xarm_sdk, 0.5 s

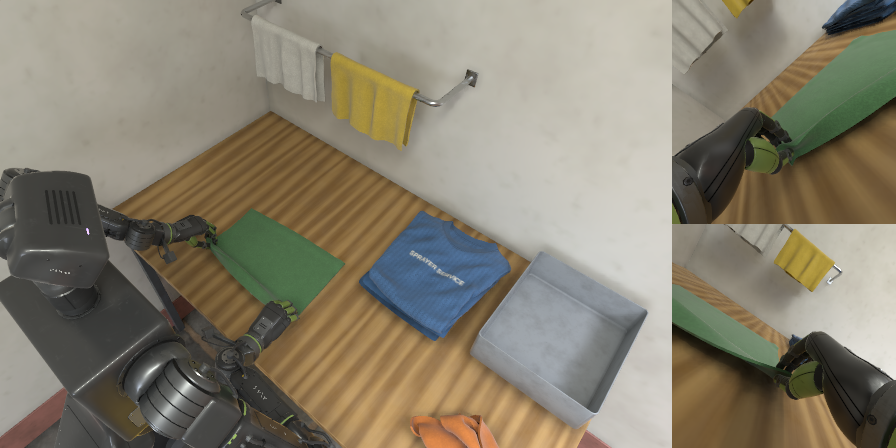R 367 -66 841, 62 12 -78, 78 7 63, 4, tips 16 39 124, 20 58 126, 4 57 125, -13 56 121, -28 58 109. L 385 268 841, 30 -5 -95, -94 12 -30, 2, tips 18 -42 123, 22 -60 126, 4 -58 125, -12 -54 121, -27 -55 110. Base. Camera 11 -575 1924, 48 43 -76, 67 -75 0
right.set_servo_cartesian([367.1, -66.2, 840.9, 141.2, -3.2, 97.4])
right.set_gripper_position(32)
right.move_thumb(15.8, 38.7, 123.9)
right.move_index(20.4, 58.0, 125.5)
right.move_middle(4.0, 56.6, 124.9)
right.move_ring(-12.9, 56.3, 121.2)
right.move_little(-28.2, 58.1, 109.4)
left.set_servo_cartesian([385.4, 268.0, 840.6, -162.2, -0.4, -97.3])
left.set_gripper_position(16)
left.move_thumb(17.6, -42.2, 123.0)
left.move_index(21.9, -59.8, 126.4)
left.move_middle(3.6, -58.3, 125.4)
left.move_ring(-12.2, -53.6, 121.2)
left.move_little(-27.1, -55.5, 109.5)
base.move(0.0, 0.0, 0.0)

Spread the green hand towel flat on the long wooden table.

right.set_servo_cartesian([367.1, -66.2, 841.0, 141.2, -3.2, 97.4])
right.set_gripper_position(95)
right.move_thumb(14.8, 33.2, 124.9)
right.move_index(21.4, 59.1, 125.3)
right.move_middle(3.9, 59.3, 125.4)
right.move_ring(-12.9, 60.0, 121.3)
right.move_little(-27.0, 61.9, 109.4)
left.set_servo_cartesian([385.0, 267.6, 840.6, -162.3, -0.4, -97.3])
left.set_gripper_position(124)
left.move_thumb(14.1, -31.7, 125.1)
left.move_index(20.7, -59.7, 125.4)
left.move_middle(3.8, -60.6, 125.6)
left.move_ring(-12.2, -59.7, 121.2)
left.move_little(-27.1, -62.4, 109.5)
base.move(0.0, 0.1, 0.0)
